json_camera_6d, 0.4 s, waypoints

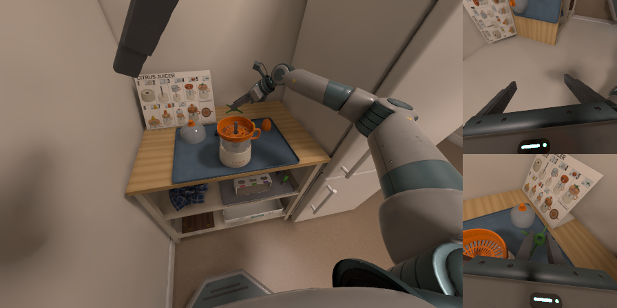R 16 -239 753, -69 22 69, 43 -65 63, 31. L -136 -168 189, -69 31 65, 26 95 -17, 128. Base. Head -12 45. Camera 568, 0 -70 -71
{"right": {"position": [0.016, -0.239, 0.753], "rotation": [-0.590, -0.725, -0.355, 0.426, -0.653, 0.626], "gripper": 0.031}, "left": {"position": [-0.136, -0.168, 0.189], "rotation": [0.675, -0.048, 0.736, 0.257, 0.950, -0.174], "gripper": 0.128}, "base": [0.000, 0.000, 0.000], "head": [-0.211, 0.792]}

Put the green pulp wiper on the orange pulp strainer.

{"right": {"position": [0.016, -0.212, 0.653], "rotation": [-0.458, -0.861, -0.221, 0.712, -0.504, 0.490], "gripper": 0.000}, "left": {"position": [-0.137, -0.168, 0.189], "rotation": [0.675, -0.048, 0.736, 0.257, 0.951, -0.174], "gripper": 0.128}, "base": [0.000, 0.000, 0.000], "head": [-0.210, 0.793]}
